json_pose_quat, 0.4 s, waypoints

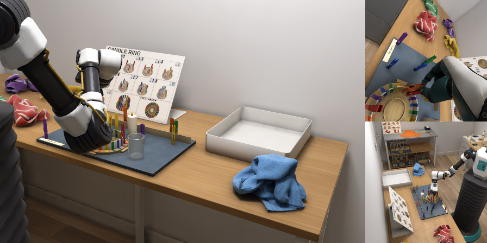R 470 -280 131, 12 -8 -99, 70 71 3, 0, tips 16 38 123, 16 54 125, 7 45 63, -10 43 56, -22 42 51. Base. Camera -816 -521 586, 93 -5 -36, -4 -100 3
{"arm": {"position": [0.470, -0.280, 0.131], "rotation": [0.068, 0.378, 0.923, -0.013], "gripper": 0.000, "thumb": [0.016, 0.038, 0.123], "index": [0.016, 0.054, 0.125], "middle": [0.007, 0.045, 0.063], "ring": [-0.010, 0.043, 0.056], "little": [-0.022, 0.042, 0.051]}, "base": [0.000, 0.000, 0.000]}

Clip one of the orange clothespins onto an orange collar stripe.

{"arm": {"position": [0.470, -0.280, 0.103], "rotation": [0.068, 0.378, 0.923, -0.014], "thumb": [0.017, 0.049, 0.119], "index": [0.018, 0.043, 0.120], "middle": [0.007, 0.044, 0.063], "little": [-0.021, 0.041, 0.052]}, "base": [0.000, -0.001, 0.001]}
